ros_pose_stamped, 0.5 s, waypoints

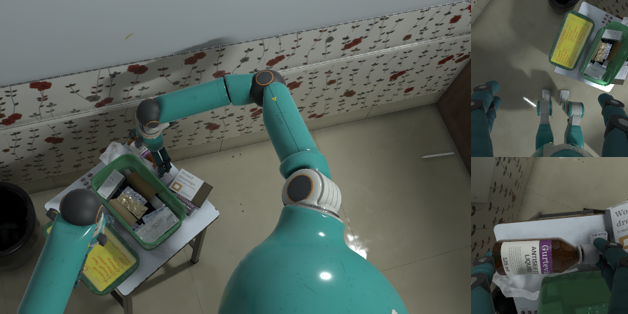R 567 -307 496, 0 1 -100, -94 35 0, 125, tips 0 -77 144, 12 66 147, -12 66 147. L 474 90 846, 0 0 -100, 0 -100 0, 126, tips 0 75 145, 12 -74 147, -12 -74 147. Camera 162 406 2189, 10 -44 -89, -88 -46 13
right_pose: {position: {x: 0.5666, y: -0.3075, z: 0.4961}, orientation: {x: -0.572, y: 0.820, z: 0.003, w: 0.002}}
right_gripper: {position: 0.1255}
right_thumb: {thumb_x: 0.0000, thumb_y: -0.0767, thumb_z: 0.1443}
right_index: {index_x: 0.0115, index_y: 0.0657, index_z: 0.1470}
right_middle: {middle_x: -0.0115, middle_y: 0.0660, middle_z: 0.1468}
left_pose: {position: {x: 0.4735, y: 0.0902, z: 0.8457}, orientation: {x: 1.000, y: 0.000, z: 0.000, w: 0.000}}
left_gripper: {position: 0.1261}
left_thumb: {thumb_x: 0.0000, thumb_y: 0.0751, thumb_z: 0.1454}
left_index: {index_x: 0.0115, index_y: -0.0740, index_z: 0.1466}
left_middle: {middle_x: -0.0115, middle_y: -0.0740, middle_z: 0.1466}

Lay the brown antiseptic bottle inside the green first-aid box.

right_pose: {position: {x: 0.5589, y: -0.2927, z: 0.5882}, orientation: {x: -0.574, y: 0.819, z: 0.003, w: 0.003}}
right_gripper: {position: 0.1104}
right_thumb: {thumb_x: 0.0000, thumb_y: -0.0521, thumb_z: 0.1509}
right_index: {index_x: 0.0115, index_y: 0.0448, index_z: 0.1496}
right_middle: {middle_x: -0.0115, middle_y: 0.0448, middle_z: 0.1496}
left_pose: {position: {x: 0.4733, y: 0.0901, z: 0.8459}, orientation: {x: 1.000, y: 0.000, z: 0.000, w: 0.000}}
